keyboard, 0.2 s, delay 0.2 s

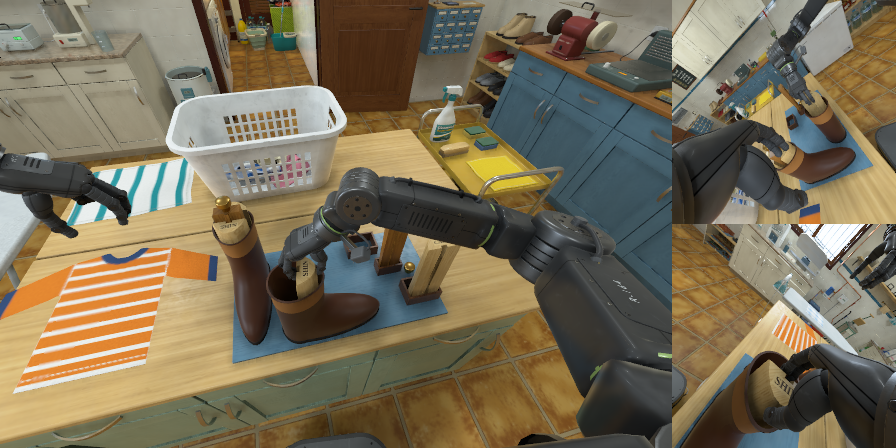R -58 454 283, 0 100 0, -99 0 -10, 34, tips 13 14 104, 20 61 106, 5 61 105, -8 35 47, -18 35 43. L -354 298 267, 0 100 -1, -89 0 -47, 52, tips 13 -7 105, 20 -72 105, 6 -72 105, -8 -34 55, -18 -33 50. Base. Head -6 48. Camera 717, 0 74 67, 100 0 0

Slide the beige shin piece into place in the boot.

R> d1 w1 q1 x15
